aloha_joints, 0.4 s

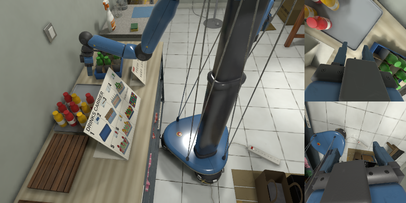R joints 49 4 110 0 -114 -49, 321 -495 974, 0 0 -100, 0 -100 0, 94. L joints 65 19 90 -5 -97 26, 279 686 980, 0 22 -98, 100 4 1, 44. Torso joints 798. Base. Camera -736 491 1761, 64 -11 -76, -25 -96 -7
[1.130, 0.332, 1.566, -0.096, -1.697, 0.462, 0.46, 0.859, 0.073, 1.915, -0.001, -1.989, -0.860, 1.00, 0.798, 0.000, 0.000, 0.000]

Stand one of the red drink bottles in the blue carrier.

[1.321, 0.321, 1.529, -0.091, -1.666, 0.453, 0.46, 0.859, 0.073, 1.915, -0.002, -1.989, -0.860, 1.00, 0.798, 0.000, 0.000, 0.000]
